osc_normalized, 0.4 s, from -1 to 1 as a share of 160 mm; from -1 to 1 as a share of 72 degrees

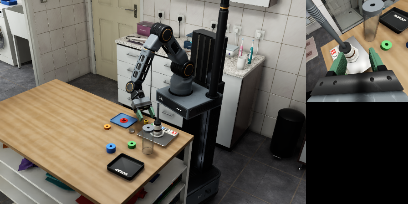R 467 174 113, 15 85 -50, 98 -18 -1, 60. Base. Camera 1338 1299 1001, -55 -68 -49, -79 62 3

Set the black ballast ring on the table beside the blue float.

[-0.172, 0.040, 0.053, -0.001, -0.002, 0.040, -0.28, 0.000, 0.000, 0.000]
